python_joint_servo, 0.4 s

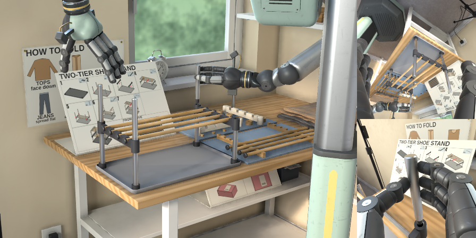R joints -51 24 -11 115 25 25 109, 357 -284 263, 100 4 0, 4 -100 -2, 9, tips 0 -17 144, 23 9 147, 0 10 146, -23 10 146. L joints 126 68 -132 108 -71 23 -60, 460 362 404, -4 -26 -96, 99 -14 0, 126, tips 0 76 145, 23 -74 147, 0 -74 147, -23 -74 147. Torso joints 927. Base. Camera -114 1518 666, 28 -92 -29, -96 -29 1
right.servo_j([-0.897, 0.411, -0.188, 2.013, 0.443, 0.439, 1.901])
right.gripper.move(0.009)
right.move_thumb(0.000, -0.017, 0.144)
right.move_index(0.023, 0.009, 0.147)
right.move_middle(0.000, 0.010, 0.146)
right.move_ring(-0.023, 0.010, 0.146)
left.servo_j([2.206, 1.179, -2.309, 1.885, -1.233, 0.407, -1.040])
left.gripper.move(0.126)
left.move_thumb(0.000, 0.076, 0.145)
left.move_index(0.023, -0.074, 0.147)
left.move_middle(0.000, -0.074, 0.147)
left.move_ring(-0.023, -0.074, 0.147)
torso.move(0.927)
base.move(0.000, 0.000, 0.000)

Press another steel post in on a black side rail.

right.servo_j([-0.845, 0.382, -0.198, 1.904, 0.432, 0.494, 1.920])
right.gripper.move(0.000)
right.move_thumb(0.000, 0.011, 0.129)
right.move_index(0.023, -0.008, 0.139)
right.move_middle(0.000, -0.007, 0.138)
right.move_ring(-0.023, -0.006, 0.139)
left.servo_j([2.205, 1.176, -2.308, 1.883, -1.232, 0.408, -1.039])
